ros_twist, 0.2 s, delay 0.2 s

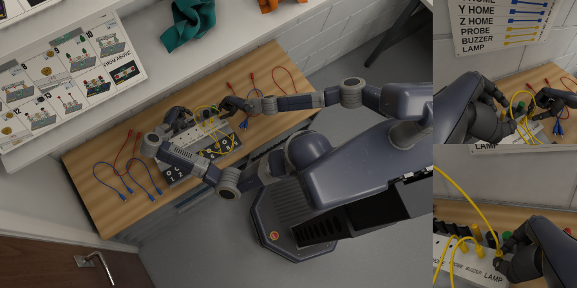R 453 332 59, -15 65 -74, 97 26 3, 0, tips 19 36 124, 16 58 125, 6 45 63, -10 43 56, -22 42 51. L 414 466 199, -2 -72 -69, -100 3 0, 12, tips 15 -28 124, 16 -65 125, 6 -43 74, -10 -40 66, -21 -40 59. Base. Camera -116 538 1444, 31 -10 -95, -30 -96 1

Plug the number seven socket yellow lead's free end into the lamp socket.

right_twist: {linear: {x: -0.001, y: 0.005, z: 0.008}, angular: {x: 0.00, y: 0.00, z: 0.00}}
right_gripper: {position: 0.000}
right_thumb: {thumb_x: 0.000, thumb_y: 0.000, thumb_z: 0.000}
right_index: {index_x: 0.000, index_y: 0.000, index_z: 0.000}
right_middle: {middle_x: 0.000, middle_y: 0.000, middle_z: 0.000}
right_ring: {ring_x: 0.000, ring_y: 0.000, ring_z: 0.000}
right_little: {little_x: 0.000, little_y: 0.000, little_z: 0.000}
left_twist: {linear: {x: 0.000, y: 0.000, z: 0.000}, angular: {x: 0.00, y: 0.00, z: 0.00}}
left_gripper: {position: 0.011}
left_thumb: {thumb_x: 0.000, thumb_y: 0.000, thumb_z: 0.000}
left_index: {index_x: 0.000, index_y: 0.000, index_z: 0.000}
left_middle: {middle_x: 0.000, middle_y: 0.000, middle_z: 0.000}
left_ring: {ring_x: 0.000, ring_y: 0.000, ring_z: 0.000}
left_little: {little_x: 0.000, little_y: 0.000, little_z: 0.000}
cmd_vel: {linear: {x: 0.000, y: 0.000}, angular: {z: 0.00}}
